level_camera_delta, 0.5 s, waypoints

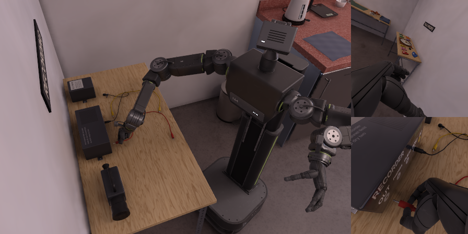R -252 1140 875, -28 82 -51, -32 42 85, 2, tips 15 28 90, 15 47 91, 6 37 52, -9 36 47, -18 35 43. L 384 744 398, -85 38 -37, -45 -16 88, 81, tips 13 10 103, 18 -89 104, 3 -89 105, -11 -90 102, -24 -88 86. Base. Camera 1168, 2 73 68, 100 -3 0

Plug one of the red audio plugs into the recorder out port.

R486500494500500499498t500509496i501492495m500500501r500500500l500500500 L500500500500500500500 B500500500
